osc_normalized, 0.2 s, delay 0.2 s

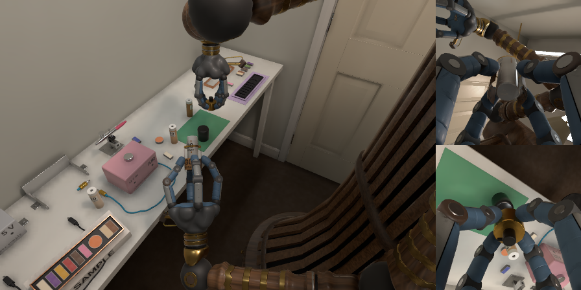R 500 -293 951, -5 21 -98, 57 81 15, 33, tips 0 -25 178, 27 0 178, 1 27 178, -26 1 178. L 502 49 1008, 17 -80 57, 95 30 14, 38, tips 0 28 178, 29 0 178, 0 -29 178, -28 0 178. Base. Camera 395 495 1548, 6 -69 -72, -99 -12 3

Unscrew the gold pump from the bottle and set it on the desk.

[-0.014, -0.128, -0.201, -0.094, -0.019, 0.013, 0.82, 0.000, 0.000, 0.000, 0.000, 0.000, 0.000, 0.000, 0.000, 0.000, 0.000, 0.000, 0.000, 0.000, -0.002, 0.000, 0.000, 0.000, 0.000, 0.77, 0.000, 0.000, 0.000, 0.000, 0.000, 0.000, 0.000, 0.000, 0.000, 0.000, 0.000, 0.000, 0.000, 0.000, 0.000]
